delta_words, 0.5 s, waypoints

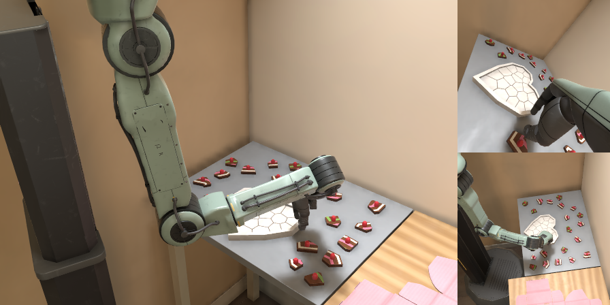R 165 839 1023, 0 100 1, -12 -1 99, 13, tips 20 33 148, 21 79 150, 8 52 89, -13 49 80. Camera 1719, -2 52 86, 100 4 0

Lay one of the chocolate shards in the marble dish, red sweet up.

R right 27 down 22 near 25 ccw 18 close 3t500502500i500497500m500500500r500500500
